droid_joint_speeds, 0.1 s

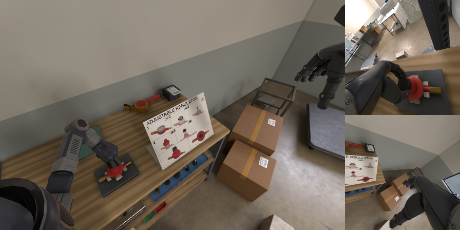R joints 47 96 -37 93 71 -115 34, 481 -257 576, 0 0 -100, 100 0 0, 96, tips 15 -12 123, 21 106 124, 4 106 125, -13 107 122, -28 104 102. L joints 65 39 -47 64 60 -112 -118, 384 383 115, 0 -1 -100, 18 98 -1, 33, tips 16 -22 124, 24 -70 125, 6 -71 125, -11 -43 56, -22 -42 51. Torso joints 775. Base. Head 12 44. Camera 114 17 780, 70 15 -70, 21 -98 0

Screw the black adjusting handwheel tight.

[0.00, 0.00, 0.00, 0.00, 0.00, 0.00, 0.00, 0.00, 0.000, 0.000, 0.000, 0.000, 0.000, 0.000, 0.000, 0.000, 0.000, 0.000, 0.000, 0.000, 0.000, 0.000, 0.000, 0.00, 0.00, 0.00, 0.00, 0.00, 0.00, 0.00, 0.80, 0.000, 0.200, 0.060, 0.015, -0.100, 0.025, 0.000, -0.100, 0.035, 0.000, 0.000, 0.000, 0.000, 0.000, 0.000, 0.000, 0.000, 0.000, 0.00, 0.00, 0.00]
